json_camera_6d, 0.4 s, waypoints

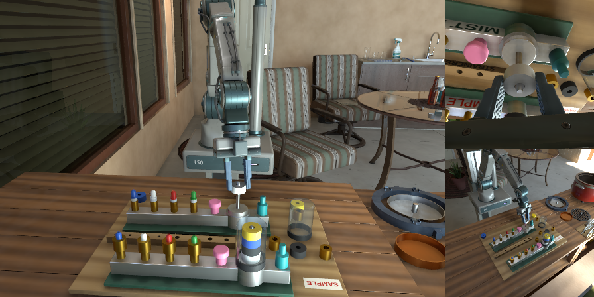R 40 91 835, 5 100 9, 98 -7 21, 36. Base. Camera 1308, 0 -94 -34
{"arm": {"position": [0.040, 0.091, 0.835], "rotation": [-0.211, -0.074, 0.975, 0.976, -0.067, 0.206], "gripper": 0.036}, "base": [0.000, 0.000, 0.000]}

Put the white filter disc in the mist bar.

{"arm": {"position": [0.040, 0.133, 0.850], "rotation": [-0.211, -0.073, 0.975, 0.976, -0.067, 0.207], "gripper": 0.032}, "base": [0.000, 0.000, 0.000]}
